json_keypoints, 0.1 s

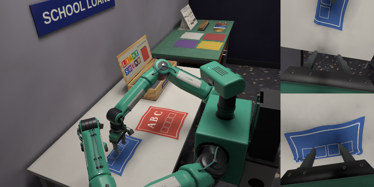R 560 116 56, 0 0 -100, -1 100 0, 70. L 550 326 152, 0 1 -100, -100 -1 0, 60. Base. Camera 8 901 961, 39 -76 -52, -91 -42 -7
{"right": {"points": [560.6, 116.2, 176.3, 560.5, 70.9, 56.4, 560.0, 161.1, 56.2]}, "left": {"points": [550.3, 325.4, 272.0, 510.2, 326.0, 152.1, 589.8, 326.5, 151.9]}, "base": [0.0, 0.0, 0.000]}

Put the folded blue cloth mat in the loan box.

{"right": {"points": [556.4, 117.0, 150.3, 556.3, 71.8, 30.4, 555.8, 162.0, 30.3]}, "left": {"points": [549.9, 325.1, 272.5, 510.0, 325.7, 152.5, 589.5, 326.3, 152.4]}, "base": [-0.1, 0.2, 0.000]}
